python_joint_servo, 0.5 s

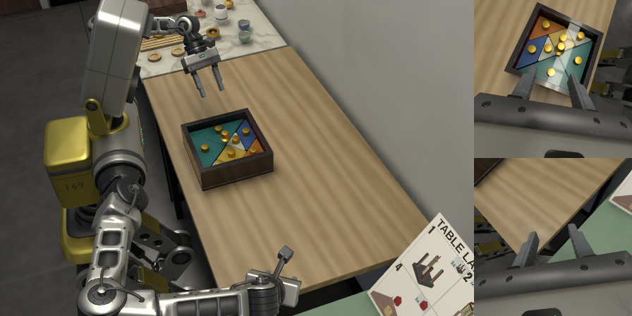R joints 49 106 -58 103 -38 62 -75, 365 -409 157, 36 61 -71, 86 -51 0, 51. L joints 65 96 -55 124 -54 69 -47, 338 269 197, 19 -61 -77, -96 -29 0, 52. Torso joints 347. Base. Camera 170 -1044 1192, 13 70 -70, 98 -22 -4
right.servo_j([0.862, 1.852, -1.019, 1.801, -0.656, 1.083, -1.317])
right.gripper.move(0.051)
left.servo_j([1.142, 1.676, -0.957, 2.168, -0.935, 1.199, -0.822])
left.gripper.move(0.052)
torso.move(0.347)
base.move(0.000, 0.000, 0.000)

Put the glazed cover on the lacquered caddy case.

finish()
